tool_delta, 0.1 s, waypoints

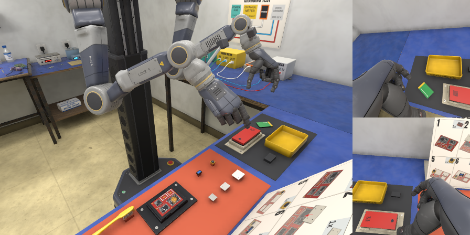R 164 306 505, 43 85 32, 46 10 -88, 50, tips 15 2 125, 15 90 125, 6 44 74, -10 40 66, -21 39 60. L 308 297 697, -16 95 -27, -97 -10 23, 49, tips 15 -1 125, 15 -87 126, 6 -44 74, -10 -40 66, -21 -39 60. Base. Camera 1248, -2 51 86, 100 3 0

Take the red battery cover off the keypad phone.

R494499506501504495492t500506500i500493500m500500501r500501501l499499501 L509502510499501509493t500494500i500502500m500500500r500500500l500500500 B500500500
